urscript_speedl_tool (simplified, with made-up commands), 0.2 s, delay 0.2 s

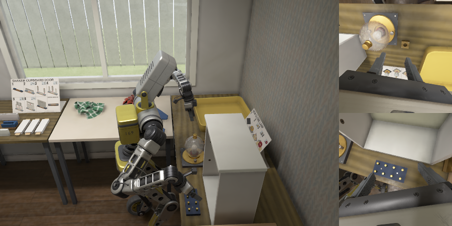R 101 1069 926, 50 82 28, 49 0 -87, 110. L 134 982 1444, 21 97 -13, 18 9 98, 50. Base. Camera 1231, -1 55 84, 100 1 0

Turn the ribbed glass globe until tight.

right: speedl(in_tool([0.000, 0.000, 0.000, 0.00, 0.00, 0.00]), a=5)
right: rq_move(0)
left: speedl(in_tool([0.000, 0.000, 0.000, 0.00, 0.00, 0.00]), a=5)
left: rq_move(139)
set_base([0.000, 0.000, 0.00])
